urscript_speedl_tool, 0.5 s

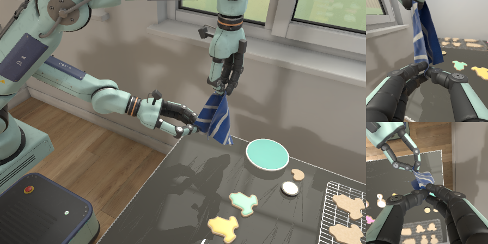R 113 444 651, 1 100 0, 65 -1 76, 0, tips 0 -8 176, 15 6 178, -15 6 178. L 33 585 642, 94 34 -8, -9 0 -100, 0, tips 0 7 175, 15 -7 177, -15 -7 177. Camera 1475, 0 66 75, 100 0 0

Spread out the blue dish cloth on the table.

speedl(in_tool([-0.018, 0.071, 0.034, -0.03, -0.10, -0.74]), a=5) # right
rq_move(255) # right
set_thumb([0.000, 0.000, 0.000]) # right
set_index([0.000, 0.000, 0.000]) # right
set_middle([0.000, 0.000, 0.000]) # right
speedl(in_tool([0.042, -0.112, -0.032, -0.08, -0.01, 0.16]), a=5) # left
rq_move(255) # left
set_thumb([0.000, 0.000, 0.000]) # left
set_index([0.000, 0.000, 0.000]) # left
set_middle([0.000, 0.000, 0.000]) # left
